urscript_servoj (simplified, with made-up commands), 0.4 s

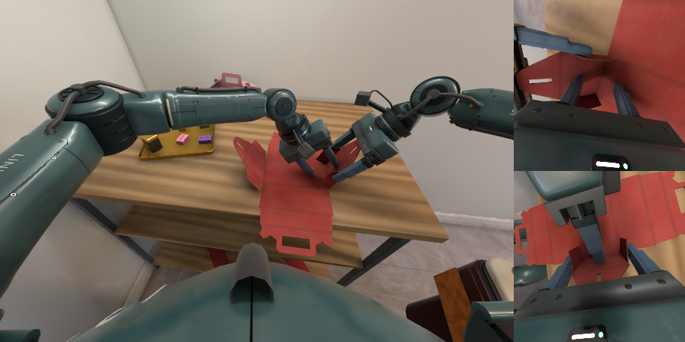R joints 104 66 -107 109 -61 59 -48, 445 -205 857, 9 56 -82, 99 -15 1, 93. L joints 91 4 -96 77 112 -50 57, 448 -177 835, -8 -61 -78, 11 78 -62, 55. Torso joints 247. Base. Head -1 46. Camera 110 -1 1176, 69 -1 -72, -2 -100 0
right: servoj([1.8206, 1.1565, -1.8588, 1.8968, -1.0576, 1.0368, -0.8406])
right: rq_move(39)
left: servoj([1.5931, 0.0701, -1.6806, 1.3514, 1.9591, -0.8768, 0.9967])
left: rq_move(128)
set_torso([0.247])
set_base([0.000, 0.000, 0.0000])
set_head([-0.0193, 0.8046])

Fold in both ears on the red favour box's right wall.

right: servoj([1.8031, 1.2057, -1.8561, 1.8887, -1.0525, 1.0577, -0.8978])
right: rq_move(1)
left: servoj([1.5919, 0.0652, -1.6814, 1.3495, 1.9588, -0.8781, 0.9934])
set_base([0.000, 0.000, -0.0001])
